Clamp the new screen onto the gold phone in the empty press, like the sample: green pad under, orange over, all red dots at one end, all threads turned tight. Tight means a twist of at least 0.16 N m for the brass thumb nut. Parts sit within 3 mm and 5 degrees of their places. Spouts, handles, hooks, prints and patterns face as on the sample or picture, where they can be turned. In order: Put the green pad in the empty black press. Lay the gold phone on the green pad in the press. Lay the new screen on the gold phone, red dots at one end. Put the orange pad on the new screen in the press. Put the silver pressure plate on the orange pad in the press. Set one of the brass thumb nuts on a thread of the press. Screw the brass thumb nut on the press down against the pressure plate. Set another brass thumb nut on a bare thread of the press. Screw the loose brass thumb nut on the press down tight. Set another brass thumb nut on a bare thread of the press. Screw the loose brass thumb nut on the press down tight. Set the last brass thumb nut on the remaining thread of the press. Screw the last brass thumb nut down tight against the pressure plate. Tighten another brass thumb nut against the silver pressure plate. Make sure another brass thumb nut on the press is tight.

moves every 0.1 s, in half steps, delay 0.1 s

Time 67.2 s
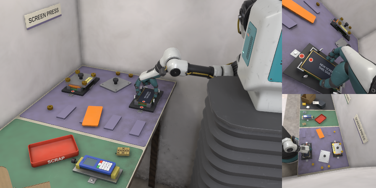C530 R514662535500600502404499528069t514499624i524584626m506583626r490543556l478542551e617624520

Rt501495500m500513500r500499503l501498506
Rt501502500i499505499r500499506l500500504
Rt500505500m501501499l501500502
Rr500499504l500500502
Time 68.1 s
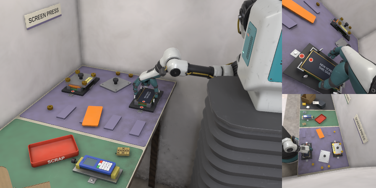C530 R514661535500600502404499528084t515497624i523596625m507596625r490540566l478540558e617624520

R487456489t500503501i500497501m500498501l501499501
R464448474500496500500t500508501i500494501m500496500r500500499l501499500
R440452459500492500500t500503500i500497500m500498500r499500500l500499500
R421468448500490500500t500507500i500496500m500497500r500500499l500500499
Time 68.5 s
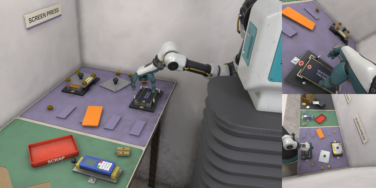C530 R507652530499600502403499525075t515503625i523591626m506593625r490540566l479539559e607627515

R414484443499488498500t500497499i500503499m500501500r500500501l500500501
R412492440499488498500i500503500
R412496440500488500500
R412498440501488502500
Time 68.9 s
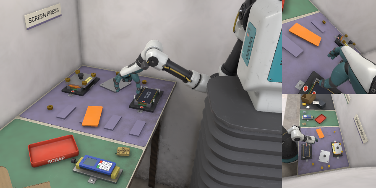C530 R488650517500600501401500517079t515500624i524594625m506594625r490540566l479539560e583631495

R415498440500488500500
R415498440500488500500
R416502442500488500500
R421510444499490503500
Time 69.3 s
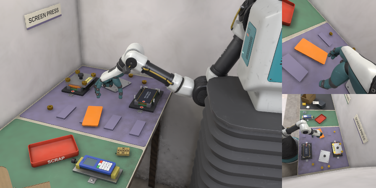C530 R469651505501600501400501507079t515500624i523594625m506594625r490540566l479539560e565626482

R431520450499492503500
R449530463500494500500
R467534476500496500500
R486532487499498503500
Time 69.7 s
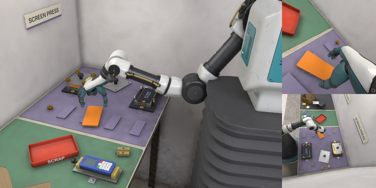C530 R457656497501600501400501502080t515500624i523594625m506594625r490540567l479539560e557622478

R497522495
R502508499
hold
hold
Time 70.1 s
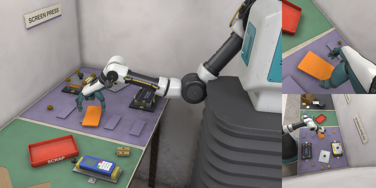C530 R456661496500600500400500502080t515500624i523594625m506594625r490540567l479539560e557621478

hold
hold
hold
R504496498
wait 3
R501512497
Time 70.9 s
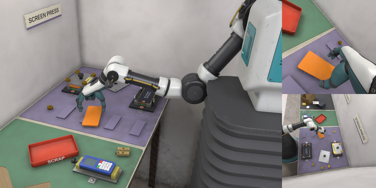C530 R456661496500600500400500502080t515500624i523594625m506594625r490540567l479539560e557622478

R501526497
R504528498
R504522498
R502512499
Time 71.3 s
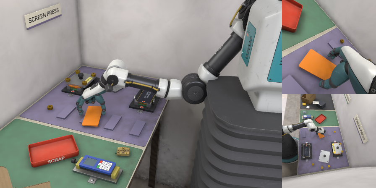C530 R456666496500600500400500502080t515500624i523594625m506594625r490540567l479539560e558622478

hold
hold
Rt500506500i500495500m500495500
hold
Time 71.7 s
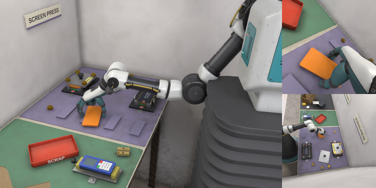C530 R456667496500600500400500502078t515501624i523593625m507594625r490540567l479539560e558622478

Rt500506500i500495500m500495500
Rt500506500i500495500m500495500
Rt500506500i500495500m500495500
Rt500500501i500495500m500495500
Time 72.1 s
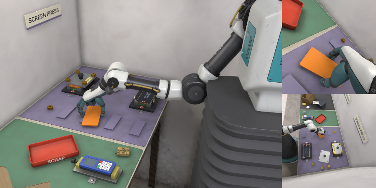C530 R456667496500600500400500502065t515508624i523587625m507588625r490540567l479539560e558622478

Rt500499500i500501500m500495500
Rt500504500i500499500m500499500r500500499
Rt500511500i500497500m500498500r500500498l500500498
Rt501516499i500493500m500496500r500500497l501500497
Rm500494499r500500497
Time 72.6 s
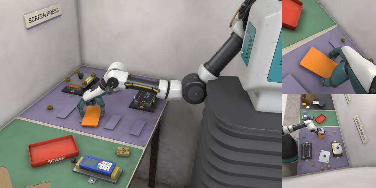C530 R456667496500600500400500502063t515509625i524587625m507587625r490540565l479539559e558622478

Ri500492500m500493499r500500497l501501497
Rr500500497
Rr500500497l500500498
Rr500500497l500500498
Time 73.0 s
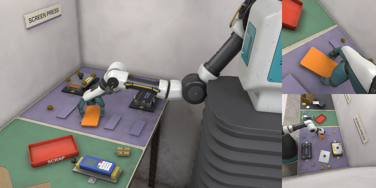C530 R456667496500600500400500502062t515510624i524586625m507587625r490540561l479540555e557622478

R503494496
R503476496i499493500r500501497l500501498
R507454501
R523436515500502500500
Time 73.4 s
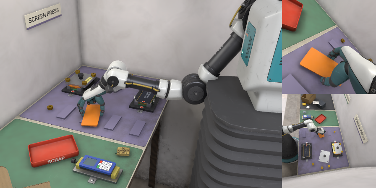C530 R457663496500600500400500502062t515510624i524586625m507587625r491541558l479540553e558622478

R547432530500506500500t500513499r499501499l500501498
R570448545500510500500
R585470555500512500500
R591486559500512500500r500501499
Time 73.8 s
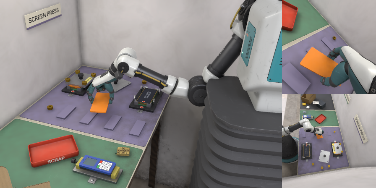C530 R471653506499600500400499509062t515510624i524586625m507587625r490541557l478541551e568627483

R591492559500512500500
R591496559499512498500
R591498559499512498500
R592498560502514499500
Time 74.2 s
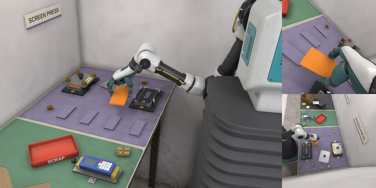C530 R491652519500600500402500518062t515510624i523586625m507587625r490542556l478541551e587632498

R591496559500514500500
R588500556500512500500
R583504552500510500500
R566514540499508498500
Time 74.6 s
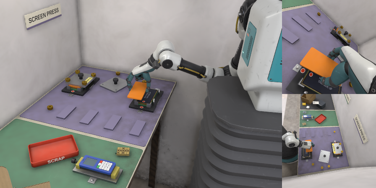C530 R510653532499600500404499527062t515510624i523586625m507587625r490542556l478541551e612624520

R546524528499506498500
R523530515
R506528503502502499500
R499516498
